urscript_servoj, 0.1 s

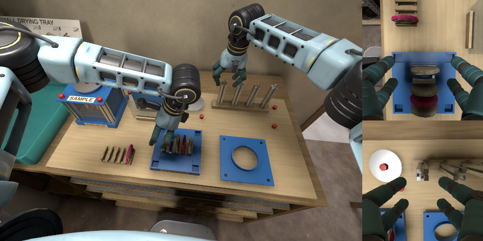R joints 94 12 -97 51 -88 81 -52, 634 -101 1050, 14 0 -99, 1 -100 0, 43, tips 19 -30 131, 19 30 131, -19 30 131, -19 -30 131. L joints 101 24 -108 108 -87 94 83, 400 110 1013, 0 35 -94, 100 0 0, 77, tips 19 47 131, 19 -46 131, -19 -46 131, -19 46 132. Torso joints 774. Base. Head 7 54. Camera 128 8 1464, 58 7 -81, 13 -99 0
servoj([1.6466, 0.2091, -1.6979, 0.8818, -1.5311, 1.4217, -0.9070]) # right
rq_move(156) # right
set_thumb([0.019, -0.030, 0.131]) # right
set_index([0.019, 0.030, 0.131]) # right
set_middle([-0.019, 0.030, 0.131]) # right
set_ring([-0.019, -0.030, 0.131]) # right
servoj([1.7660, 0.4107, -1.8934, 1.8934, -1.5237, 1.6341, 1.4508]) # left
rq_move(80) # left
set_thumb([0.019, 0.047, 0.131]) # left
set_index([0.019, -0.046, 0.131]) # left
set_middle([-0.019, -0.046, 0.131]) # left
set_ring([-0.019, 0.046, 0.132]) # left
set_torso([0.774])
set_base([0.000, 0.000, 0.0000])
set_head([0.1259, 0.9423])

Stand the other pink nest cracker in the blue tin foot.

rq_move(155) # right
set_thumb([0.019, -0.031, 0.131]) # right
servoj([1.7664, 0.5594, -1.9685, 2.0366, -1.6008, 1.6174, 1.4617]) # left
rq_move(59) # left
set_thumb([0.019, 0.051, 0.131]) # left
set_index([0.019, -0.051, 0.131]) # left
set_middle([-0.019, -0.051, 0.131]) # left
set_ring([-0.019, 0.051, 0.131]) # left
set_base([0.000, 0.000, 0.0001])
